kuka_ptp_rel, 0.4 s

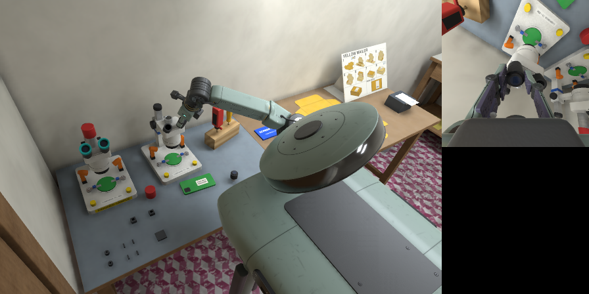R joints 59 109 -61 110 -87 91 24, 742 18 288, 51 3 -86, -48 84 -26, 32. Torso joints 620. Base. Camera -111 397 1036, 60 -40 -69, -51 -86 6

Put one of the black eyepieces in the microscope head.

PTP_REL {A1 0.01, A2 0.07, A3 0.11, A4 -0.08, A5 0.11, A6 0.08, A7 -0.05}
GRIP(46.1)
